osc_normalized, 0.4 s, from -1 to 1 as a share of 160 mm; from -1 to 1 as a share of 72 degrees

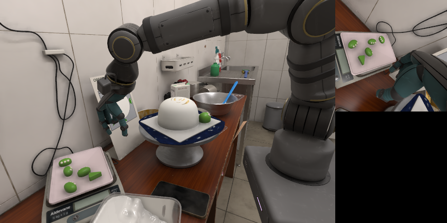R 536 113 984, -19 2 -98, 92 -35 -18, 30, tips 12 10 104, 12 69 105, 5 37 62. Base. Camera 324 469 1182, 20 -91 -35, -98 -20 -3

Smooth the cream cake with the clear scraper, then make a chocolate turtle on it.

[0.243, 0.178, -0.324, 0.006, -0.136, -0.303, 0.26, 0.000, 0.000, 0.000, 0.000, 0.000, 0.000, 0.000, 0.000, 0.000, 0.000, 0.000, 0.000]
